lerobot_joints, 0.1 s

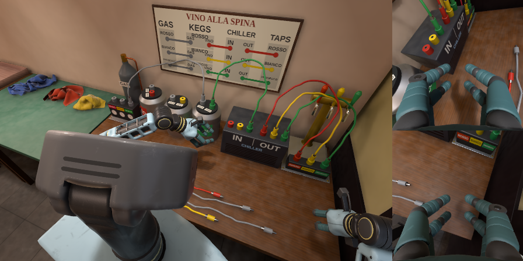R joints 2 41 17 126 56 -100 76, 450 -339 161, 45 20 -87, 50 -86 7, 25, tips 18 -21 131, 19 21 131, -19 21 131, -19 -21 131. L joints 35 55 -33 118 69 -57 67, 534 139 196, 54 -55 -63, -83 -48 -28, 25, tips 19 21 131, 19 -20 131, -19 -20 131, -19 20 131. Torso joints 687. Base. Camera 16 -129 806, 60 38 -70, 53 -85 -1
{"right_j1.pos": 2.4, "right_j2.pos": 40.6, "right_j3.pos": 17.3, "right_j4.pos": 126.5, "right_j5.pos": 55.9, "right_j6.pos": -100.2, "right_j7.pos": 75.6, "right_grip.pos": 22, "right_thumb_x.pos": 18.2, "right_thumb_y.pos": -20.6, "right_thumb_z.pos": 131.4, "right_index_x.pos": 18.6, "right_index_y.pos": 20.5, "right_index_z.pos": 131.2, "right_middle_x.pos": -18.6, "right_middle_y.pos": 21.0, "right_middle_z.pos": 130.9, "right_ring_x.pos": -18.6, "right_ring_y.pos": -20.8, "right_ring_z.pos": 131.2, "left_j1.pos": 34.8, "left_j2.pos": 55.1, "left_j3.pos": -33.4, "left_j4.pos": 118.2, "left_j5.pos": 68.7, "left_j6.pos": -57.5, "left_j7.pos": 67.1, "left_grip.pos": 22, "left_thumb_x.pos": 18.7, "left_thumb_y.pos": 20.7, "left_thumb_z.pos": 131.2, "left_index_x.pos": 18.6, "left_index_y.pos": -20.3, "left_index_z.pos": 131.2, "left_middle_x.pos": -18.6, "left_middle_y.pos": -20.3, "left_middle_z.pos": 130.9, "left_ring_x.pos": -18.6, "left_ring_y.pos": 20.4, "left_ring_z.pos": 131.4, "t1.pos": 687.4, "forward.pos": 0.0, "left.pos": 0.0, "turn_left.pos": 0.0}

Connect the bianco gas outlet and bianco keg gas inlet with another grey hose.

{"right_j1.pos": 2.6, "right_j2.pos": 40.7, "right_j3.pos": 16.9, "right_j4.pos": 126.8, "right_j5.pos": 55.7, "right_j6.pos": -100.4, "right_j7.pos": 76.1, "right_grip.pos": 22, "right_thumb_x.pos": 18.2, "right_thumb_y.pos": -20.6, "right_thumb_z.pos": 131.4, "right_index_x.pos": 18.6, "right_index_y.pos": 21.2, "right_index_z.pos": 131.3, "right_middle_x.pos": -18.6, "right_middle_y.pos": 21.0, "right_middle_z.pos": 131.2, "right_ring_x.pos": -18.6, "right_ring_y.pos": -20.7, "right_ring_z.pos": 131.2, "left_j1.pos": 34.4, "left_j2.pos": 55.5, "left_j3.pos": -33.1, "left_j4.pos": 118.2, "left_j5.pos": 69.2, "left_j6.pos": -57.1, "left_j7.pos": 66.7, "left_grip.pos": 23, "left_thumb_x.pos": 18.7, "left_thumb_y.pos": 20.8, "left_thumb_z.pos": 131.7, "left_index_x.pos": 18.6, "left_index_y.pos": -20.6, "left_index_z.pos": 131.3, "left_middle_x.pos": -18.6, "left_middle_y.pos": -20.5, "left_middle_z.pos": 131.5, "left_ring_x.pos": -18.6, "left_ring_y.pos": 20.1, "left_ring_z.pos": 131.5, "t1.pos": 687.4, "forward.pos": -1.0, "left.pos": 24.6, "turn_left.pos": 1.2}
